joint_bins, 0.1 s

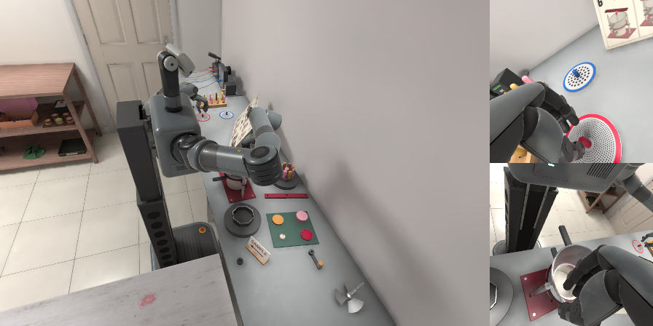R joints 104 81 -86 138 130 -67 -57, 358 -110 283, 13 -22 -97, -58 77 -25, 18, tips 17 30 123, 25 64 124, 6 64 124, -14 64 121. L joints -33 44 39 96 66 -58 -19, 298 689 61, 0 -1 -100, -97 -26 0, 23, tips 16 -27 123, 25 -67 125, 6 -66 125, -14 -67 121. Torso joints 741. Base. Camera -8 -861 1023, 30 67 -68, 94 -34 8

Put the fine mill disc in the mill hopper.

130 143 122 128 132 129 126 47 128 128 128 128 128 128 128 128 128 128 128 128 129 128 127 127 128 128 127 62 128 128 128 128 128 128 128 128 128 128 128 128 129 128 128 128
